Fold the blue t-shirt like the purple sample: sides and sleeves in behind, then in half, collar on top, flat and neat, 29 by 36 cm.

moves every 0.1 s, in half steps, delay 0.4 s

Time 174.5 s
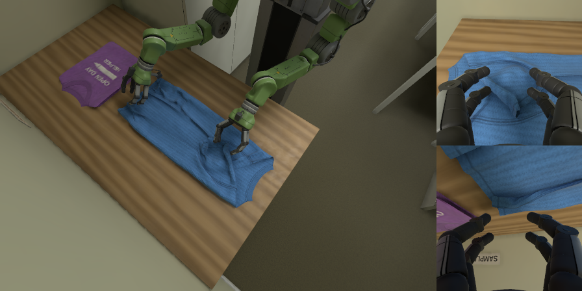C565 R409689390450580466556500417055t518464646i518536647m482535647r482465646e495659463 L506687333452561437421501561061t518539647i518462647m482461647r482539647e596654420

R523480501513496481500 L490478485516500488500
R523480501512494482500 L491480487516500488500
R524482500513492484500 L491480487514500488500
R524484500513492484500 L491482487514500488500
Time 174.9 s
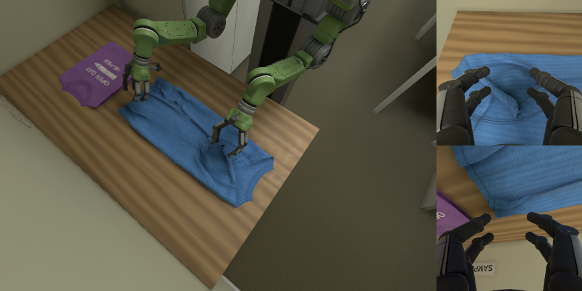C565 R414684390463589473559500419055t518464646i518536647m482535647r482465646e490654457 L504681329457572445421500562061t518539647i518462647m482461647r482539647e587653413

R524484500513492484500 L491484487514500488500
R524486500513492484500 L489484488513498491500
R523488501513490484500 L489484488511498492500
R523488501514490485500 L491486487511500492500
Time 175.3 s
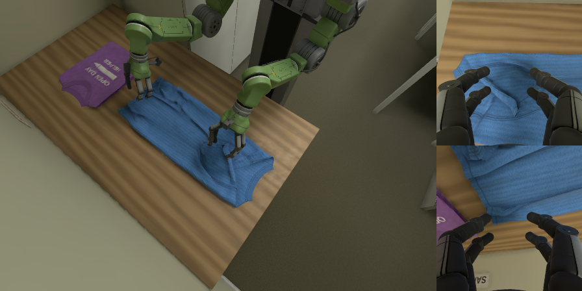C565 R419681390475595480563500422055t518464646i518536647m482535647r482465646e486650453 L502677326464581454422500562061t518539647i518462647m482461647r482539647e578650406

R523490501512492486500 L492488489510500490500
R520492501511492487500 L493490490510500490500
R520492501512492489500 L493492490510500493500
R520492501510492490500 L493490490510500493500
